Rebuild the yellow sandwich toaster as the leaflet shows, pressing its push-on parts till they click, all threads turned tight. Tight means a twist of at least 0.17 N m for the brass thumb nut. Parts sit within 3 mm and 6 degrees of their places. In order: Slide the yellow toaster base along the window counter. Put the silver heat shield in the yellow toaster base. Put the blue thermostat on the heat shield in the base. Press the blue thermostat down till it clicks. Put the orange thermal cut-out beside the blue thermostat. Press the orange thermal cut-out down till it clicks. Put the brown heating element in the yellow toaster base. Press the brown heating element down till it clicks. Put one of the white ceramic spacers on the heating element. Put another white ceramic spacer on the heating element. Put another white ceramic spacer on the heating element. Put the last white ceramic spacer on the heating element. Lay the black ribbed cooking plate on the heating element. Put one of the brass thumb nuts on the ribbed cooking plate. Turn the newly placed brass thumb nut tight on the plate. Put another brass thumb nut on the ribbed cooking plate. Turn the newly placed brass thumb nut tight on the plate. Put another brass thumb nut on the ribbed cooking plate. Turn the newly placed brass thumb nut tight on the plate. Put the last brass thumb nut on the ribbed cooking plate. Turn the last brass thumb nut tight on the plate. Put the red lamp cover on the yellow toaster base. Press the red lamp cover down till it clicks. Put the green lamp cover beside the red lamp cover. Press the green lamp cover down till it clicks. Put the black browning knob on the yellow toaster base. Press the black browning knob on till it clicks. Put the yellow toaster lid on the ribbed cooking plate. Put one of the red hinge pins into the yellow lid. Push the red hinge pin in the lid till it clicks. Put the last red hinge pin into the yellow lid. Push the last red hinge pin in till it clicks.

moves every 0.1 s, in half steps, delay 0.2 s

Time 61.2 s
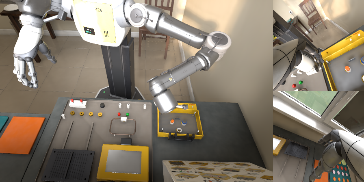C550 R421598354500600500471500404104t509490633i525612635m507613635r489613631e347554409 L528679374501600499501499400011t517462633i527435636m506435634r489457568e585609405

L396498506502502500500m501498500e445554439
L397500474502504502500e429534420
L404504451e420518415
L412512442500502502500e419516423
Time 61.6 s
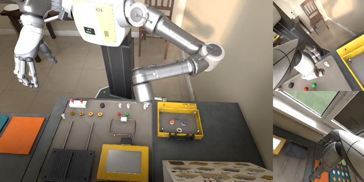C550 R421598354500600500471500404104t509490633i525612635m507613635r489613631e347554409 L507679379501600500499500400031t515473634i526426635m507426636r489457571e574618393

L414528453498502502500e418534439
L419544472498502502500e422548456
L443550489
L470548499
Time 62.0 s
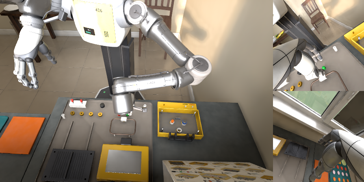C550 R421599354500600500471500404104t509490633i525612635m507613635r489613631e347554409 L488683368501600500496500400031t515473634i526425635m507426635r489457571e557625379

L489530504
hold
L500498502498502500500
hold
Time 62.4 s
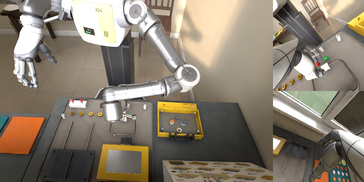C550 R421598354500600500471500404104t509490633i525612635m507613635r489613631e347554409 L482691367501600500496500400031t515473634i526425635m507426635r489457571e554629379

L498498502500500500500
L499502504
L499520506
L499536506500502500500
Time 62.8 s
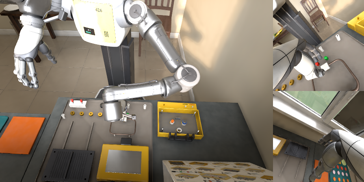C550 R421598354500600500471500404104t509490633i525612635m507613635r489613631e347554409 L482691367501600500496500400031t515473634i526425635m507426635r489457571e553629379

L497542506
L497538504
L497524504
hold
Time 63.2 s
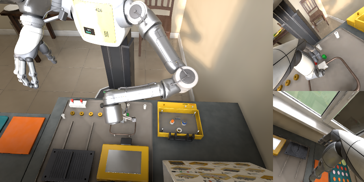C550 R421598354500600500471500404104t509490633i525612635m507613635r489613631e347554409 L482698368501600500495500400031t515473634i526425635m507426635r489457571e552633380

L500498502
Lt500497500i500502500m500502500
Lt501494500i500505500m500505500
Lm500505500
